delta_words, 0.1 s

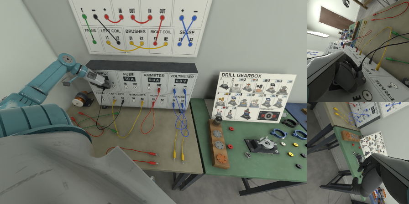R 501 461 -62, 39 92 6, -15 0 99, 11, tips 18 28 106, 17 66 108, 6 43 74. L -288 440 548, 12 89 43, -97 0 25, 0, tips 24 -38 106, 18 -58 108, 6 -45 63. Base. Head 40 46. Camera 624, 0 72 70, 100 0 0

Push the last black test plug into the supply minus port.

R open 1t500500500i500500499m500500500 L away 1 tipaway 0t497482487i504518487m500500500 B500500500
